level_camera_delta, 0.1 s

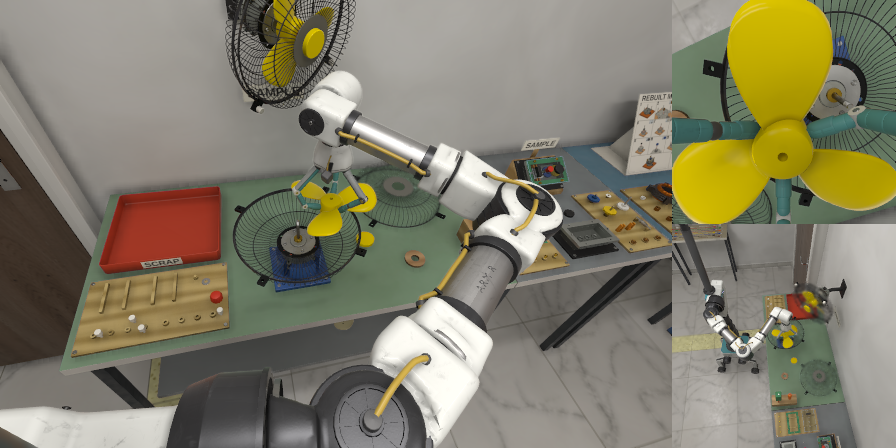R 20 592 611, 0 100 0, -78 0 63, 46, tips 0 -29 169, 25 15 170, -26 15 170. Base. Camera 1601, 4 72 69, 100 -6 0

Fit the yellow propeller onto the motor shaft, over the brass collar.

R442504493500504501486t500511496i487493495m514491494 B500500500
